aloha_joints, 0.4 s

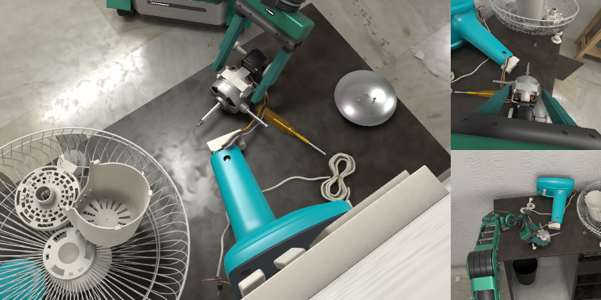R joints -48 51 -7 73 43 38 45, 955 313 58, 52 -33 -79, -54 -84 0, 87. Camera 1404 372 901, -34 -6 -94, -17 98 0
[-0.844, 0.885, -0.120, 1.268, 0.743, 0.659, 0.784, 0.68]

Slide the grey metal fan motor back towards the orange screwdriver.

[-0.830, 0.824, -0.108, 1.206, 0.728, 0.824, 0.725, 0.99]
